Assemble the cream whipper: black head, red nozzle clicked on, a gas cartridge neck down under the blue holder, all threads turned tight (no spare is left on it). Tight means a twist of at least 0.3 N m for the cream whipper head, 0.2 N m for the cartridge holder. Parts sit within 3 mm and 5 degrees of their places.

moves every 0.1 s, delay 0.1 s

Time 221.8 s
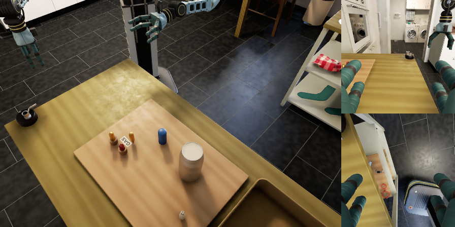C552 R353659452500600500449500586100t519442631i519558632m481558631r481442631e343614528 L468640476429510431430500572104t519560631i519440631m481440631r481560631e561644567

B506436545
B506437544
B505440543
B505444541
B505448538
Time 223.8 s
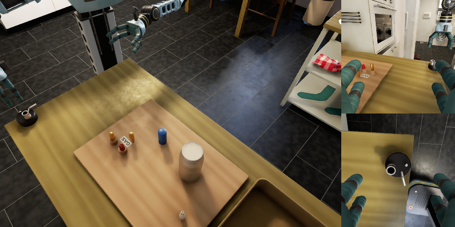C552 R348659400500600500426500567100t519442631i519558632m481558631r481442631e317614470 L452640456452510413412500548104t519560631i519440631m481440631r481560631e514644571

hold
R500503501t500505500i500496500m500495500r500505500
R500508501
R500517501t500505500m500495500r500505500
R500525501t500503500i500497500m500496500r500504500
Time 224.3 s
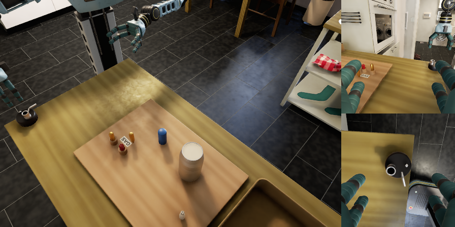C552 R348660400500600500426500567094t519446631i519556632m481555631r481445631e317614470 L452640456452510413412500548104t519560631i519440631m481440631r481560631e514644571

R500533501i500497500m500497500
R500537501t500501500i500499500m500499500r500501500
R500539501t500507501i500492501m500491501r500510501
R500540502t500501500i500498500m500499500r500501500
R500540502t500506500i500491500m500490500r500510500
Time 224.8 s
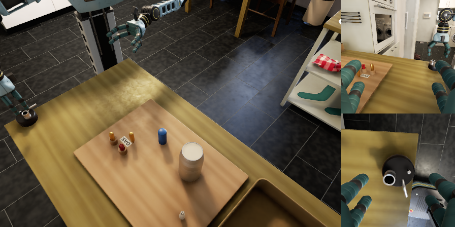C552 R348674399500600500426500567082t519452632i519550632m481548632r481452632e317616470 L452640456452510413412500548104t519560631i519440631m481440631r481560631e514644571

R500540502t500497499i500501499m500503499r500496499
R500539502
R500536501
R500528501
R500520502m500501500r500499500
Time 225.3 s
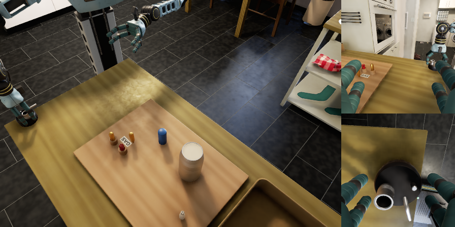C552 R348690400500600500426500567084t519450631i519549631m481550631r481450631e319620469 L452640456452510413412500548104t519560631i519440631m481440631r481560631e514644571

R500511502i500501500
hold
hold
hold
hold
R500499501500501500500t500511500i500489500m500489500r500512500
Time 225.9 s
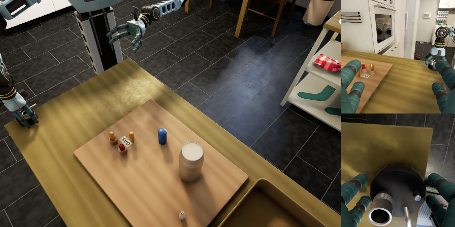C552 R348694400500600500426500567085t519449631i519550631m481550631r481449631e320621469 L452640456452510413412500548104t519560631i519440631m481440631r481560631e514644571

Rt500506501i500493501m500492501r500508501
Rt500504500i500497500m500496500r500504500
R501499501500500500500t500505500i500496500m500495500r500505500
Rt500504500
Rt500504500
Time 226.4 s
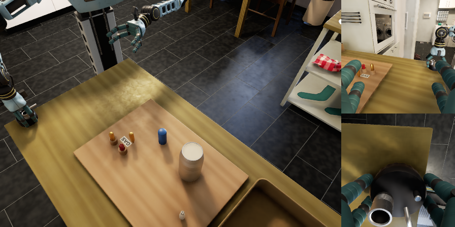C552 R348694399500600500427500568068t519458631i519543632m481543631r481458631e320621469 L452640456452510413412500548104t519560631i519440631m481440631r481560631e514644571

Rt500503500i500496500m500494500r500505500
R500498502t500510499i500485499m500483499r500516499
Rt500517498i500474496m500473496r500526496
Rt500519497i500473495m500470495r500528495
Rt500516498i500476496m500474496r500525496
Rt500513499i500481497m500479497r500520497
Rt499509499i500485498m500483498r500516498
Rt499507500i500488499m500487499r500512499
R500498501t499508500m500485499r500513499
R501492502500499500500t500514499i500479497m500477497r500522497
R504485503500496500500t500515498i500477497m500475496r500524496
R518476507500487500500t500515498
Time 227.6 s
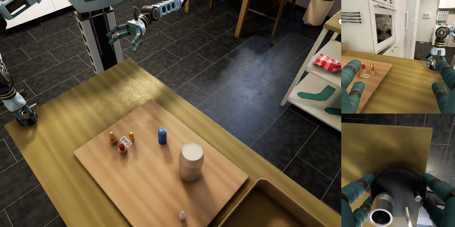C552 R348694400500600500426500568063t519461631i519540631m481541631r481460631e320621469 L452640456452510413412500548104t519560631i519440631m481440631r481560631e514644571

R532470511500476500500i500477496
R546467516500463500500
R553466518500454500500
R555468519500449500500
R553470518500446500500
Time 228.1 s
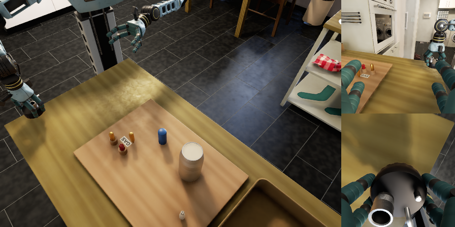C552 R361683403500600500408500539063t519461631i519540631m481541631r481461631e320620468 L452640456452510413412500548104t519560631i519440631m481440631r481560631e514644571

R550473517500446500500
R547475516500445500500
R545476516500446500500
R545477516500445500500e523500487
R544477516500446500500e524498487
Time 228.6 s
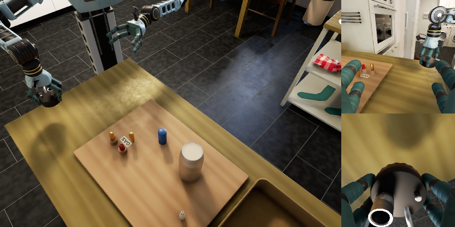C552 R380673410500600500406499467062t519461631i519540631m481541631r481461631e326620464 L452640456452510413412500548104t519560631i519440631m481440631r481560631e514644571

R544477515501445500500e526497487
R543478515501446500500
R543478515500446500500
R544477516500446500500
R544477516500445500500
